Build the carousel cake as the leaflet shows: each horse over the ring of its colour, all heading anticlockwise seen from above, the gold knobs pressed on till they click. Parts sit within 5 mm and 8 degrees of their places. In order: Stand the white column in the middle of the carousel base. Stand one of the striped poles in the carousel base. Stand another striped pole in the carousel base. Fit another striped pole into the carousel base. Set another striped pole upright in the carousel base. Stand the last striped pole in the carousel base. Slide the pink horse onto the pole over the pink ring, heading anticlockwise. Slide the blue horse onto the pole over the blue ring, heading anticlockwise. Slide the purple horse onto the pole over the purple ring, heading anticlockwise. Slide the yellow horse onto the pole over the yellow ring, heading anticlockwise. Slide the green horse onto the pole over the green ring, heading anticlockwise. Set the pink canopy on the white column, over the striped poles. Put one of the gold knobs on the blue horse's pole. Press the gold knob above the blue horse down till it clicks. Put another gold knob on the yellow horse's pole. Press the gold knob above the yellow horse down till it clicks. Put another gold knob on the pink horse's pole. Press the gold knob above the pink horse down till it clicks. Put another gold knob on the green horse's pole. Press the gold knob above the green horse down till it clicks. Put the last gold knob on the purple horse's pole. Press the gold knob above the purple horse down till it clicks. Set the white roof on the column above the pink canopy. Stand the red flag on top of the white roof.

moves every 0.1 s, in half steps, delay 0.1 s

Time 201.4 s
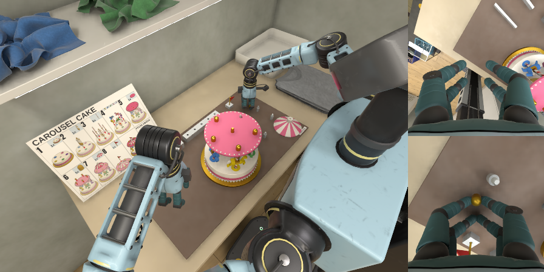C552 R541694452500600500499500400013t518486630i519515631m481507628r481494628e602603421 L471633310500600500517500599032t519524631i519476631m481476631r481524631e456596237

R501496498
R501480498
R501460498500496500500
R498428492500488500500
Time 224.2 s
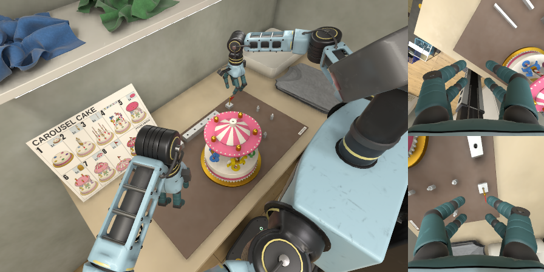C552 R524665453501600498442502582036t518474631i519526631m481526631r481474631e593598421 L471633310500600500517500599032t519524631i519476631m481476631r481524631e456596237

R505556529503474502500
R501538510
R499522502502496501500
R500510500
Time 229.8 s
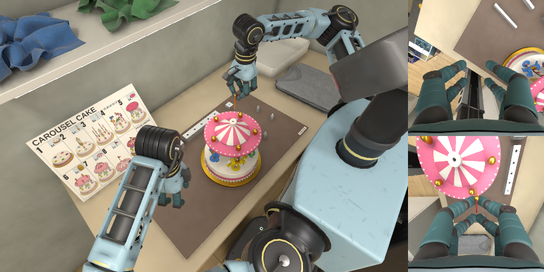C552 R522622393499600501431499572000t519494631i519508631m481506630r481495630e594580418 L471633310500600500517500599032t519524631i519476631m481476631r481524631e456596237

R499486442
R500504467
R501510484
hold
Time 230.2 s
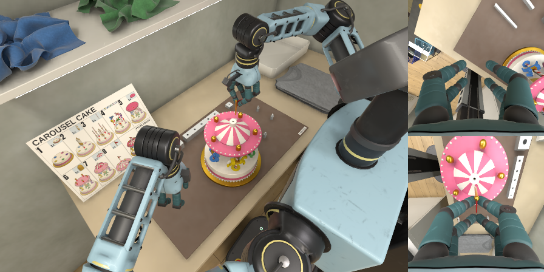C552 R521618381500600501431499572000t519494631i519508631m481506630r481495630e588576416 L471633310500600500517500599032t519524631i519476631m481476631r481524631e456596237

hold
R503500499
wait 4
R503500499
hold
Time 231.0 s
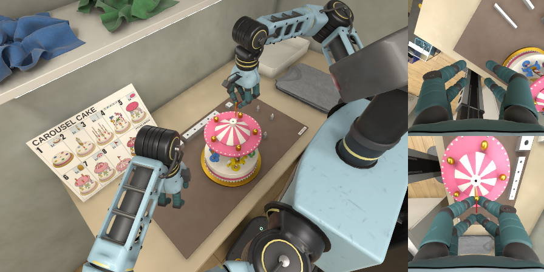C552 R521619381500600500431500572000t519494631i519508631m481506630r481495630e588577416 L471633310500600500517500599032t519524631i519476631m481476631r481524631e456596237

hold
R503502499
R499504497502500501500
R497508493503498502500
R497508491
R497508491503500502500
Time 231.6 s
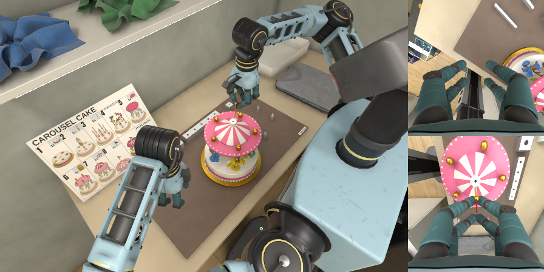C552 R521620380499600501430499572000t519494631i519508631m481506630r481495630e588577416 L471633310500600500517500599032t519524631i519476631m481476631r481524631e456596237

R495508492503500502500
R497510493503500502500
R499512494
R500512496
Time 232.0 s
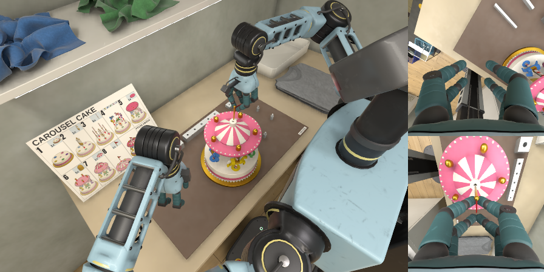C552 R520621379498600503430497571000t519494631i519508631m481506630r481495630e586577416 L471633310500600500517500599032t519524631i519476631m481476631r481524631e456596237

R501512498
R503512499
R503514499
R503514499
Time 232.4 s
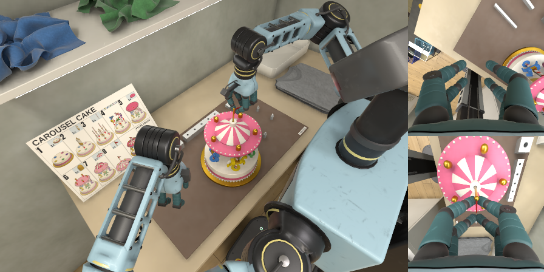C552 R520624379498600503430496571000t519494631i519508631m481506630r481495630e586578416 L471633310500600500517500599032t519524631i519476631m481476631r481524631e456596237

R503512499t500508497i500485493
R503510499
hold
hold
